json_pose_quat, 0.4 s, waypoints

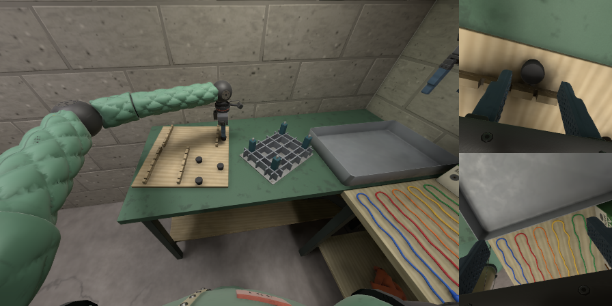R 624 -714 350, 0 0 -100, 0 -100 0, 110. L 809 4 70, -1 0 -100, -100 0 1, 52. Base. Head -2 43. Camera 144 -8 553, 72 -2 -69, -3 -100 0
{"right": {"position": [0.624, -0.714, 0.350], "rotation": [0.001, -1.000, 0.000, 0.001], "gripper": 0.110}, "left": {"position": [0.809, 0.004, 0.070], "rotation": [0.003, 0.706, -0.709, -0.001], "gripper": 0.052}, "base": [0.000, 0.000, 0.000], "head": [-0.031, 0.759]}

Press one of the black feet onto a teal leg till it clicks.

{"right": {"rotation": [0.000, -1.000, 0.000, 0.001]}, "left": {"position": [0.813, 0.005, 0.029]}}
